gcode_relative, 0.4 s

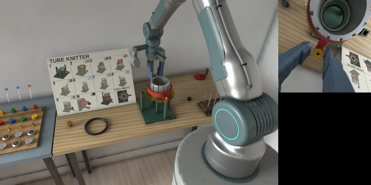R 541 236 154, -1 0 -100, -43 90 0, 33. Base. Camera -370 258 727, 80 4 -60, 4 -100 -3

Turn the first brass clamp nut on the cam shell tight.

G91 G1 X-6.6 Y-10.1 Z0.3 A0.4 B-0.4 C49.7 S33.3
